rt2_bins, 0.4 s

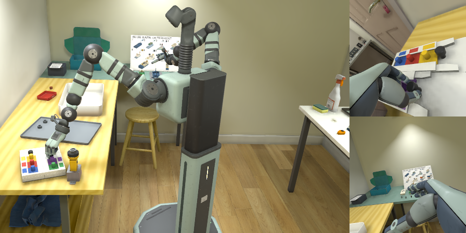R 522 -207 312, 80 42 -42, 54 -82 20, 81, tips 13 -10 103, 18 89 104, 3 90 105, -11 90 102. L 243 618 47, 15 4 -99, 45 -89 3, 10, tips 17 -23 104, 13 -54 105, 6 -37 53, -9 -36 47. Base. Camera -1135 1197 911, 65 -63 -41, -67 -74 7

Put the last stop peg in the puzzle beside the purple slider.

0 128 128 128 128 128 128 0 128 128 128 128 128 128 128 128 128 128 128 128 128 127 134 128 128 128 196 125 134 128 128 122 128 128 128 132 128 129 131 128 128 128
